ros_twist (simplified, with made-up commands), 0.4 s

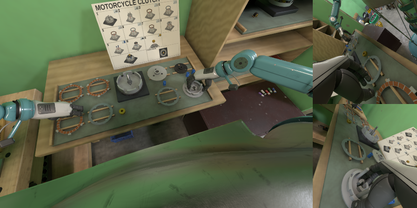R 390 -319 34, 0 0 -100, 62 78 0, 51, tips 15 14 125, 24 81 126, 6 80 125. L 393 248 79, 29 0 -96, 0 100 0, 17, tips 16 -31 124, 24 -63 125, 7 -63 126. Base. Camera 113 -19 531, 44 -14 -89, -29 -96 0

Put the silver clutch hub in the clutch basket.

right_twist: {linear: {x: -0.001, y: 0.000, z: 0.042}, angular: {x: 0.00, y: 0.00, z: 0.00}}
right_gripper: {position: 0.037}
right_thumb: {thumb_x: 0.000, thumb_y: 0.000, thumb_z: 0.000}
right_index: {index_x: 0.000, index_y: 0.000, index_z: 0.000}
right_middle: {middle_x: 0.000, middle_y: 0.000, middle_z: 0.000}
left_twist: {linear: {x: 0.000, y: 0.000, z: 0.000}, angular: {x: 0.00, y: 0.00, z: 0.00}}
left_gripper: {position: 0.017}
left_thumb: {thumb_x: 0.000, thumb_y: 0.000, thumb_z: 0.000}
left_index: {index_x: 0.000, index_y: 0.000, index_z: 0.000}
left_middle: {middle_x: 0.000, middle_y: 0.000, middle_z: 0.000}
cmd_vel: {linear: {x: 0.000, y: 0.000}, angular: {z: 0.000}}
